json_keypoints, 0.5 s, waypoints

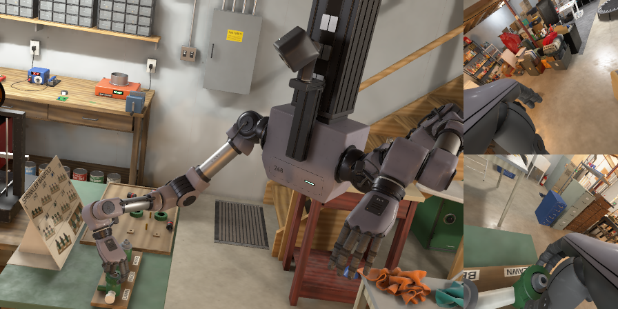R 479 -377 90, 0 0 -100, 0 100 0, 50, tips 14 14 124, 23 79 125, 5 79 125, -12 43 56, -28 40 51. L 592 425 634, 0 0 -100, -100 0 0, 96, tips 15 12 123, 26 -105 124, 5 -106 125, -16 -106 122, -40 -102 103. Base. Camera 1479 728 1148, -76 -54 -36, -62 77 16
{"right": {"points": [478.6, -377.8, 210.4, 478.8, -412.4, 90.2, 478.6, -342.4, 90.5], "thumb": [14.1, 14.1, 124.1], "index": [23.4, 79.0, 125.5], "middle": [5.0, 79.1, 125.1], "ring": [-11.8, 43.0, 55.6], "little": [-27.7, 40.0, 51.0]}, "left": {"points": [592.3, 424.9, 754.2, 534.5, 424.9, 634.1, 650.5, 424.9, 634.3], "thumb": [15.0, 12.0, 123.1], "index": [25.9, -105.4, 124.4], "middle": [5.0, -106.2, 125.3], "ring": [-16.1, -106.4, 121.7], "little": [-39.7, -102.0, 103.2]}, "base": [0.0, 0.0, 0.000]}

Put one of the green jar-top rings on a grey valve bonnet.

{"right": {"points": [479.1, -377.7, 208.1, 469.1, -402.9, 88.0, 489.5, -351.8, 88.2], "thumb": [18.1, 39.7, 119.1], "index": [22.4, 65.3, 123.5], "middle": [5.0, 66.2, 122.2], "ring": [-11.6, 42.2, 56.2], "little": [-27.5, 40.0, 50.9]}, "base": [-0.3, -0.3, 0.000]}
